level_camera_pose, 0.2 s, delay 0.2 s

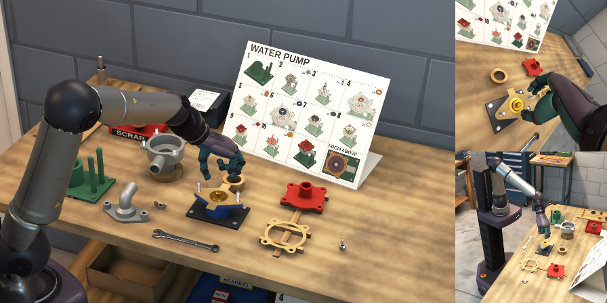R -2 1063 1494, 0 100 0, 96 0 27, 44, tips 15 17 124, 23 76 125, 6 76 125, -10 41 66, -22 39 59. Base. Camera 1187, 1 56 83, 100 -2 0
R499766623500600500596500527044t500500500i500500500m500500500r500500500l500500500 B500500500

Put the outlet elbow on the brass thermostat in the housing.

R486766623500600500599500512044m500501500
